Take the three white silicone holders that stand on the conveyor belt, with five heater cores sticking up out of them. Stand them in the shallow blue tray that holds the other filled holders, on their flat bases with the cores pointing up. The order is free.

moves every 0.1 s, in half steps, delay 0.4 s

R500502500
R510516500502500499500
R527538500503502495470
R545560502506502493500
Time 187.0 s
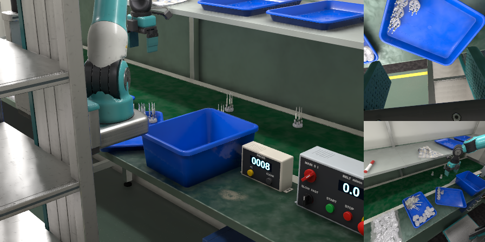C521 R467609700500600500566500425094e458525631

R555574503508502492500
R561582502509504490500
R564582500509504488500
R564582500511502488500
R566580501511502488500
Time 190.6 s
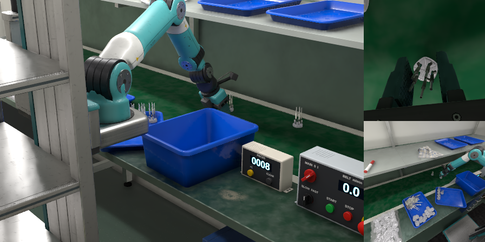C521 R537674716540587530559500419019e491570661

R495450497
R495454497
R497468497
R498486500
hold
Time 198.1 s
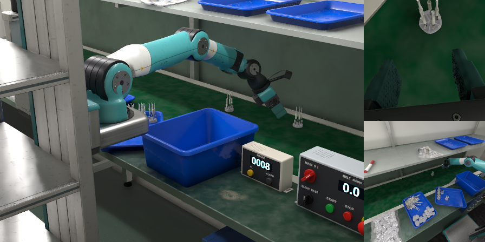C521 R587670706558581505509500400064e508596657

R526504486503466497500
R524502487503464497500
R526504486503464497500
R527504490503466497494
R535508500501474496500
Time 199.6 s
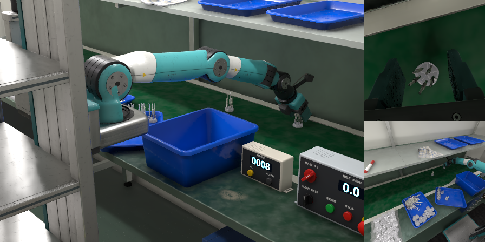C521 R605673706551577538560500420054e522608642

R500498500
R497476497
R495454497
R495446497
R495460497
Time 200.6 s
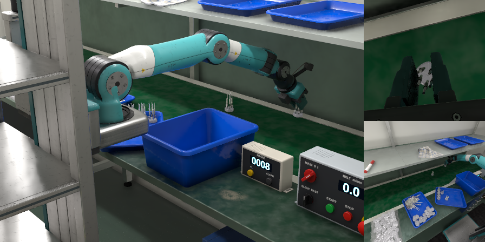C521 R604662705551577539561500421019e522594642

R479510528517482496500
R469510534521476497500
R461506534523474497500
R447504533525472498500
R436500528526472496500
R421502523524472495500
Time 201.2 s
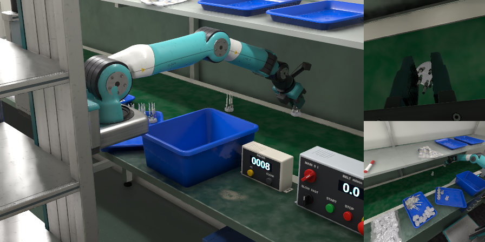C521 R602663708549573547566504425019e522592641

R405502519521472497500
R398500513515474497500
R391500507511476496500
R390500503507478496500
R391500501501480496500
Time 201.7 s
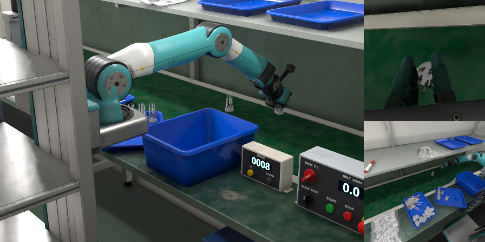C521 R587664716537559572583515446019e523588639

R389498499497482495500
R390496497495482497500
R391494493493482496500
R393492491491484496500
R390490489489482495500
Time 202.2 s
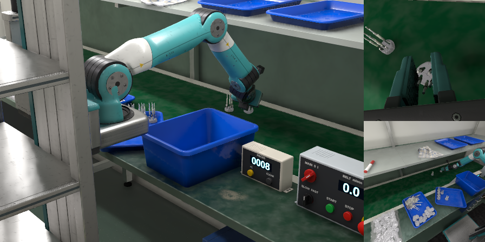C521 R558663718522551583592516465019e519577641

R393488483489482495500
R395488475487482495500
R398488470487482495500
R399488466486482497500
R400488462484480496500
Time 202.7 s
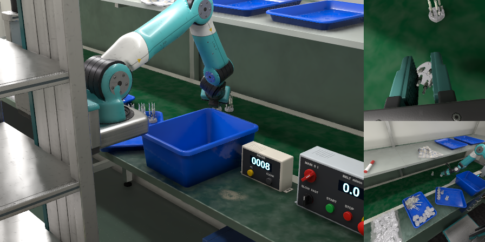C521 R529660716512556582597510479019e509565645

R400490460485480494500
R400494460487480495500
R397502459487478495500
R402512461485478494500
R405526466486480497500
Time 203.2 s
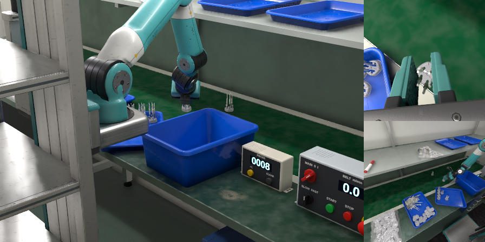C521 R499656706500566575600504496019e493550647

R412540473488482497500
R444558485492488498500
R475566494
R494558499
R499538498500500500523
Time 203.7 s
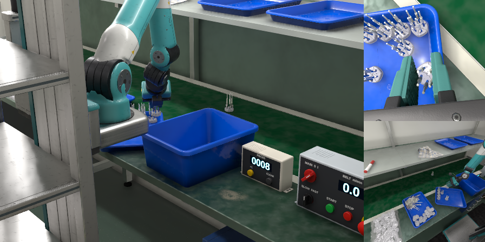C521 R474658697491574566599500514019e481546650

R502520499
R502508500
hold
hold
hold
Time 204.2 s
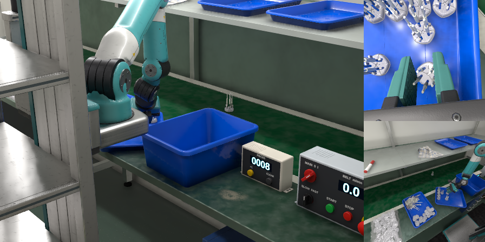C521 R466672695488577563598500519034e480557659

R501472496
R502440492
R509418496500502502500
R521418507500508502522
R543436528498518501500
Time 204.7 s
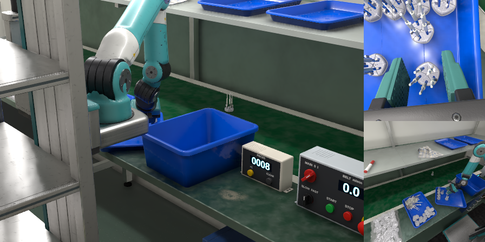C521 R466672695488577563598500519042e480558660

R566464550496528501500
R580492562494534501500
R582514562494534501500
R582530562494534499500
R582536562495534497500
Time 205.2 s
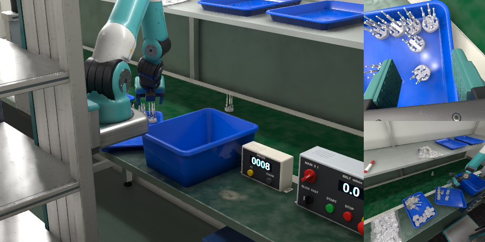C521 R476652700495578563600501507064e476539646

R580542562495534497500
R578544561494534499500
R575544557494532499500
R577544557495534497500
R583542556494534499500
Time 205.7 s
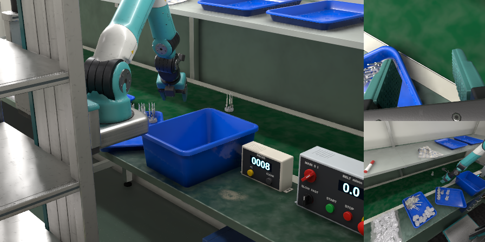C521 R498659716515581557597500475064e479549654

R584536553494532501500
R590530546493528504500
R586522537494524507500
R573512523496518507500
R554506515497510505500
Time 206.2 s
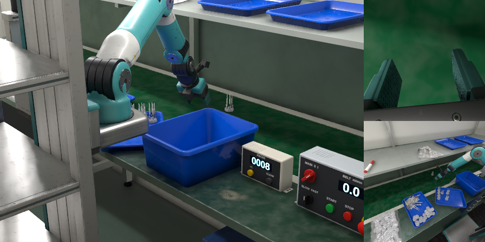C521 R520669731530584545585498447064e483567663

R529502507497504503500
hold
hold
hold
R514504520508500494500
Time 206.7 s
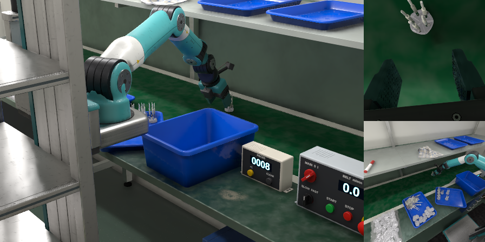C521 R536671737531587537577500436064e490579665

R530508538513500489495
R535512543511500490500
R536512541508500494495
R530512538
R526510531
R514506518
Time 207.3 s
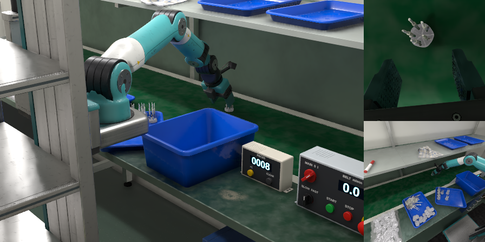C521 R540672742535584542576500436059e492588666

hold
hold
R500502500502500500464
hold
hold
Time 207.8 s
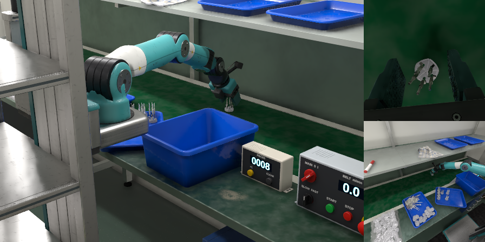C521 R547674750537582543576500436054e493601666

hold
R500498498
R499478498
R497456495
R495448495
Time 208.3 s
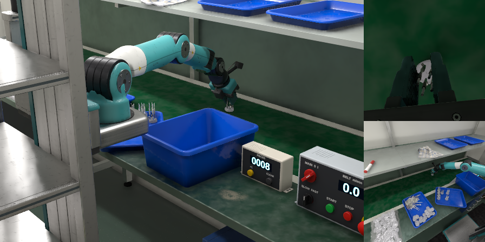C521 R547674750537582544576500436019e493601666

R495458495
R497476497
hold
R500502500
hold
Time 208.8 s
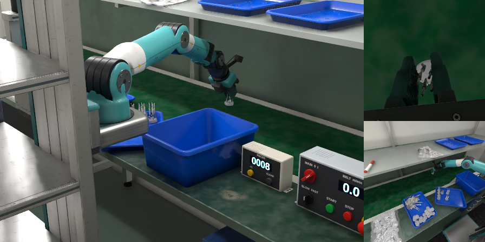C521 R546666749537582544576500436019e493592666

hold
R473508492497504493500
R443514480496508489500
R420508463496508491500
R419500444497508495500
R415490431497506497500
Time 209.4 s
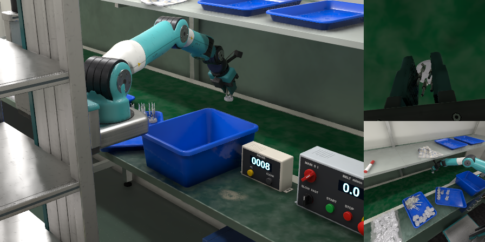C521 R546663749537582544576500436019e493588666

R424486423496504501500
R425482415495504505500
R430482412495504505500
R432484412497502505500
R434488413499502506500
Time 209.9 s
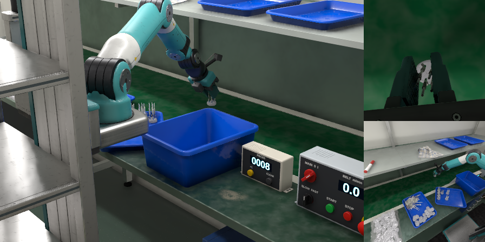C521 R527663737545580539572493431019e480571666

R431488410499504504500
R432490412500504502500
R430492412502504500500
R430496412502506500500
R430500414502506499500
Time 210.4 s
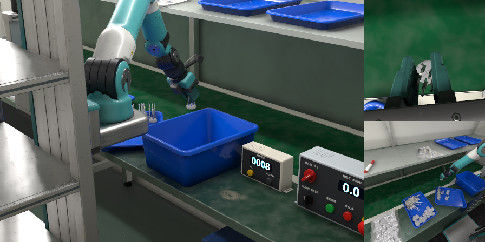C521 R506658711543583536570495429019e468549657

R429506416504504499500
R425522427506504501500
R428540440505504503500
R451560464
R479570485500500502500
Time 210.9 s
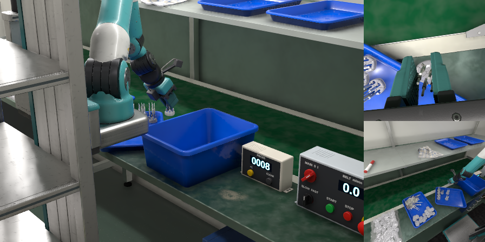C521 R489656690544582536567496426019e457541652

R492564498
R498542500500500500523
R500522500
hold
hold
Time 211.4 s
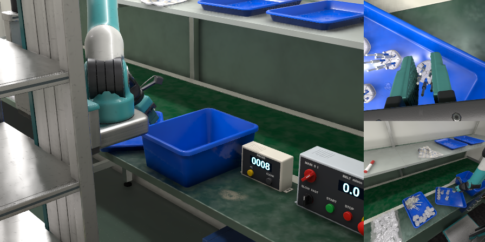C521 R474667677544582538566500425019e442552660

hold
hold
R497474497
R493444494500500502506
R492422492497500505500
R493412494492500506521
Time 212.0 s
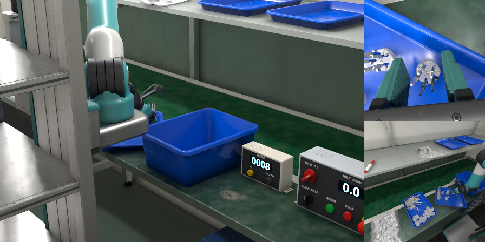C521 R474672677544582538566500425042e441557664

R495408495487500513500
R497416495483500521507
R497436497485500519500
R498456500489500512500
R500478502492500506500
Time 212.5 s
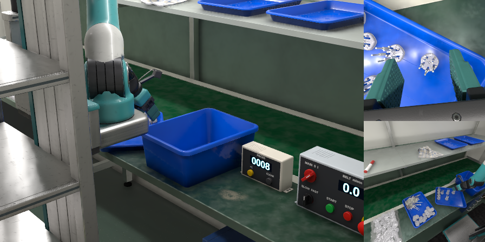C521 R473657676541584536566500425063e444540650

hold
R500502500
hold
hold
hold
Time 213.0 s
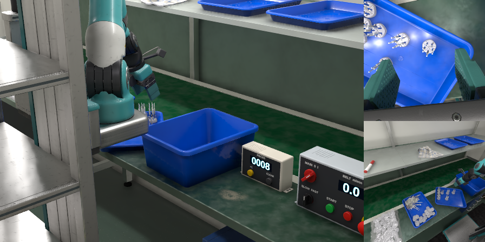C521 R472641675530592526566500425070e452525631

hold
hold
hold
hold
hold
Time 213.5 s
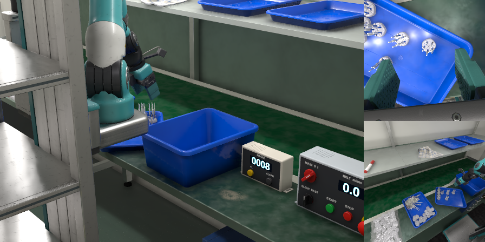C521 R472641675529592525566500425070e452525631

hold
hold
hold
hold
hold
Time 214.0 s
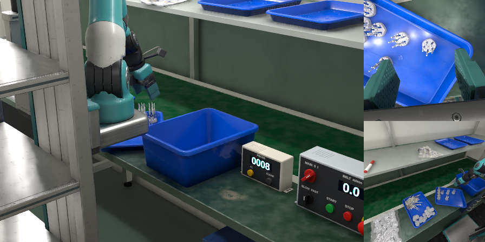C521 R472641675529592525566500425070e452525631

done
